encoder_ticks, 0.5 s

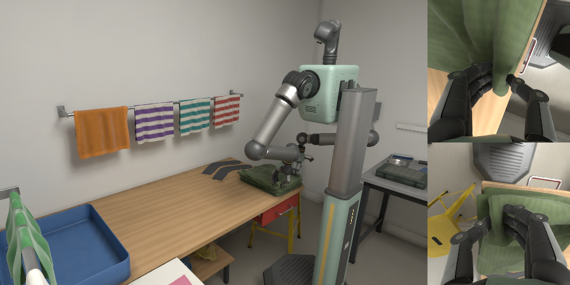R joints -36 3 -13 121 -13 -82 -76, 234 -116 860, 2 13 -99, -20 97 13, 18, tips 0 -19 145, 23 17 147, 0 17 147, -23 17 147. L joints 16 36 -102 119 45 -82 61, 220 85 860, 26 1 -97, -96 -11 -26, 23, tips 0 22 145, 23 -19 147, 0 -19 147, -23 -20 147. Torso joints 934. Base. Camera -581 1300 1550, 72 -63 -30, -65 -76 1
1637,2083,1895,3423,1905,1113,1179,18,0,-19,145,23,17,147,0,17,147,-23,17,147,2227,2455,892,3398,2564,1118,2737,23,0,22,145,23,-19,147,0,-19,147,-23,-20,147,934,0,0,2048

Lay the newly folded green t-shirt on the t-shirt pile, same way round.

1632,2071,1913,3428,1898,1111,1165,42,0,-32,145,23,31,147,0,31,147,-23,31,147,2254,2453,849,3403,2581,1112,2756,46,0,34,145,23,-32,147,0,-32,147,-23,-32,147,934,0,0,2048
